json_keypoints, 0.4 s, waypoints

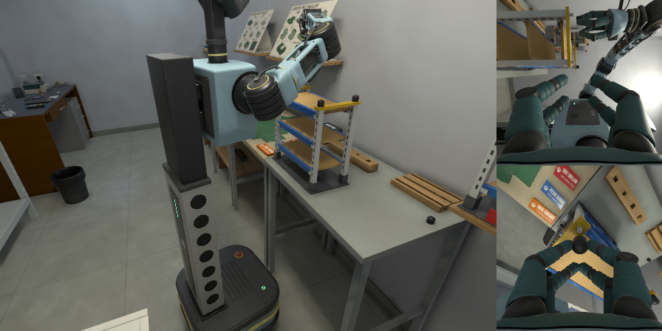R 472 48 1149, -7 -5 -100, 57 -82 0, 17, tips 19 -15 131, 19 18 131, -19 6 127, -19 -7 128. L 330 255 1141, 16 -99 -1, -3 -2 100, 31, tips 19 23 131, 19 -23 131, -19 -23 131, -19 23 130. Base. Camera -319 -810 1350, 44 76 -47, 86 -51 -3
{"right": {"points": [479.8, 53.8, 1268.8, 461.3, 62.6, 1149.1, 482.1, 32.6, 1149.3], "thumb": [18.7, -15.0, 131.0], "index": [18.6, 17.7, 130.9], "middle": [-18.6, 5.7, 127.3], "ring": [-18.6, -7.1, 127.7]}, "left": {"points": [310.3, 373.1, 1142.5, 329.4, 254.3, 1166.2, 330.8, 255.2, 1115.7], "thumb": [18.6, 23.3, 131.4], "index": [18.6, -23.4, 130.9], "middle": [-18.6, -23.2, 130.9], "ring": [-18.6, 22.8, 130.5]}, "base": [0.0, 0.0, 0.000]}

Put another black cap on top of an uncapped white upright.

{"right": {"points": [489.5, 61.4, 1268.6, 475.2, 64.2, 1148.9, 487.7, 46.2, 1149.0], "thumb": [18.8, -5.9, 127.3], "index": [18.6, 2.0, 124.6], "middle": [-18.6, 1.9, 125.6], "ring": [-18.6, -2.3, 125.6]}, "left": {"points": [310.2, 373.6, 1142.5, 329.3, 254.8, 1166.0, 330.7, 255.7, 1115.7], "index": [18.6, -24.1, 130.8], "middle": [-18.6, -23.3, 130.8], "ring": [-18.6, 23.4, 130.3]}, "base": [0.0, -0.1, 0.000]}
